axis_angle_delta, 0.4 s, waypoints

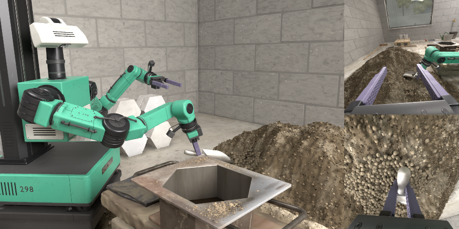R 579 95 202, 27 21 -94, -25 96 14, 17. L 454 340 473, 77 -61 -17, -62 -79 0, 80. Camera 580 -1072 633, -9 97 -21, 100 9 -3

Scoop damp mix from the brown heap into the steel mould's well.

right position: 0.1 0.0 0.0; gripper: 0.0
left position: 0.0 0.0 0.0; rotation: 0.97 0.25 -0.02 0.1
